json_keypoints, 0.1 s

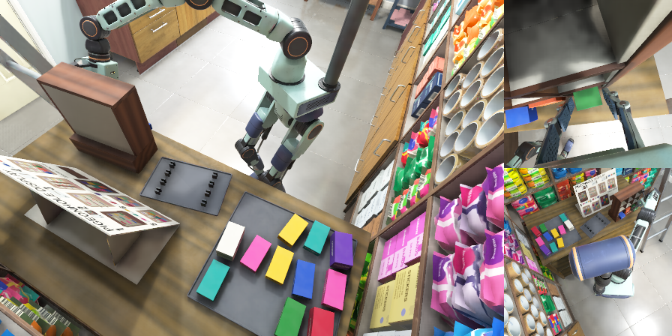R 711 -203 952, 30 23 -93, 60 -80 0, 67. Base. Camera 669 684 1656, -35 -46 -82, -85 52 7
{"arm": {"points": [675.3, -230.8, 1062.9, 684.6, -168.6, 951.8, 737.2, -238.1, 951.5]}, "base": [0.0, 0.0, 0.000]}

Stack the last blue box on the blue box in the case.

{"arm": {"points": [672.2, -232.7, 1070.9, 681.5, -170.5, 959.8, 734.1, -240.0, 959.5]}, "base": [0.0, -0.1, 0.000]}
